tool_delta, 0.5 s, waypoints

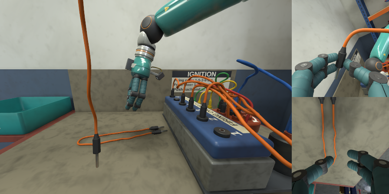R -50 96 305, -29 95 -10, 34 0 -94, 25, tips 0 -21 145, 12 21 147, -12 21 146. L -161 -282 319, 87 -3 49, 42 55 -72, 8, tips 0 13 145, 12 -12 146, -12 -13 146. Base. Head -4 13. Camera 1071, 0 23 97, 100 0 0

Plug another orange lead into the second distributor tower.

R500500500500500500501t500500500i500500500m500500500 L500500500500500500492t500486494i500510496m500511496 B500500500
